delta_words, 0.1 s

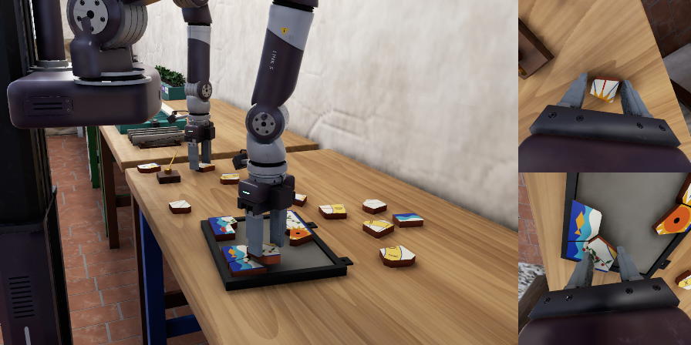R 16 374 801, 0 100 0, 72 0 70, 45. L -177 408 1448, 0 100 0, 41 0 91, 61. Base. Camera 431, 0 29 96, 100 -1 0

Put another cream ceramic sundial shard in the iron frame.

R down 5 tipaway 0 close 13 L right 0 B500500500
